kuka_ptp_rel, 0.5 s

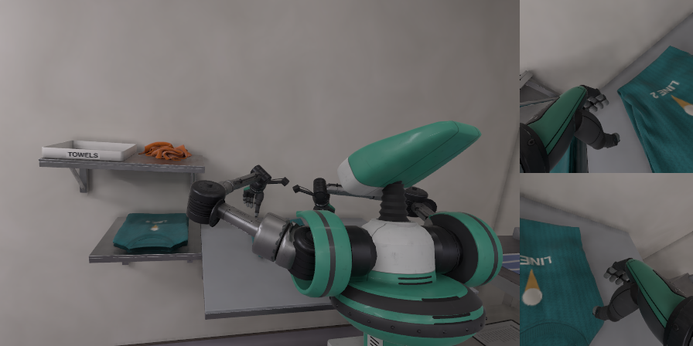R joints 114 20 -92 93 62 -106 109, 579 -51 926, 3 -3 -100, 75 -66 5, 61, tips 15 9 125, 21 85 125, 4 85 125, -13 86 122, -27 87 110. L joints 126 57 -103 102 70 -60 49, 641 221 975, 16 0 -99, -99 6 -16, 61, tips 15 -9 124, 21 -85 125, 4 -85 125, -13 -86 122, -28 -87 109. Torso joints 155. Base. Camera -484 488 1354, 95 -23 -19, -22 -97 9

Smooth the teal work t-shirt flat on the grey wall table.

R: PTP_REL {A1 7.54, A2 0.29, A3 -10.82, A4 9.02, A5 12.25, A6 4.03, A7 15.96}
R: GRIP(61.7)
L: PTP_REL {A1 3.36, A2 7.74, A3 1.21, A4 8.42, A5 4.31, A6 -4.63, A7 -3.29}
L: GRIP(60.8)
L: SET_little({little_x 0.1, little_y 0.8, little_z 1.1})
